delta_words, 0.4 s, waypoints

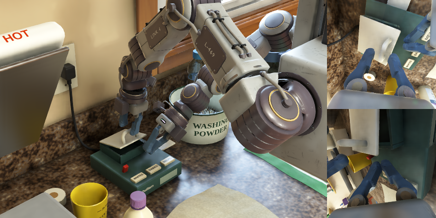R -29 703 1021, -66 64 -38, 41 74 53, 0. L -82 645 1039, -13 98 12, 69 18 -70, 26. Base. Camera 784, 1 50 87, 100 -1 0

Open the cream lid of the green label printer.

R left 8 down 22 near 8 tipaway 0 open 1 L left 2 down 14 away 2 tipaway 0 B500500500
